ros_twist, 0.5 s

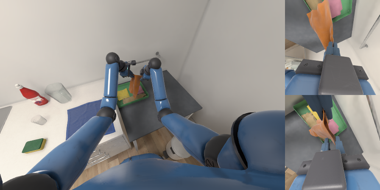R 682 -111 1070, 45 28 -85, 89 -21 41, 22. L 685 -33 1103, 29 -45 -85, 89 -21 41, 4. Base. Head -10 52. Camera 104 -13 1596, 60 -11 -79, -17 -98 0

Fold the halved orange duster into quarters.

right_twist: {linear: {x: -0.008, y: -0.005, z: 0.012}, angular: {x: 0.00, y: 0.00, z: 0.00}}
right_gripper: {position: 0.022}
left_twist: {linear: {x: 0.000, y: 0.000, z: 0.000}, angular: {x: 0.00, y: 0.00, z: 0.00}}
left_gripper: {position: 0.000}
cmd_vel: {linear: {x: 0.000, y: 0.000}, angular: {z: 0.000}}
head: {pan: 0.00, tilt: 0.00}
